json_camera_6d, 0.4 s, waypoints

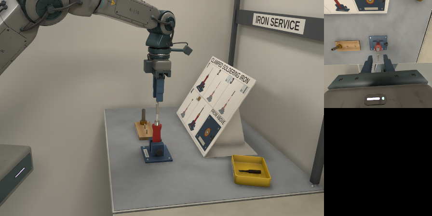R -13 -39 995, -4 94 34, 25 34 -91, 32. Camera 504, 3 -94 -33
{"arm": {"position": [-0.013, -0.039, 0.995], "rotation": [0.967, -0.050, 0.249, 0.251, 0.335, -0.908], "gripper": 0.032}}

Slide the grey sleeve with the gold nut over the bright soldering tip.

{"arm": {"position": [-0.023, -0.088, 1.030], "rotation": [0.947, -0.066, 0.314, 0.318, 0.331, -0.888], "gripper": 0.032}}
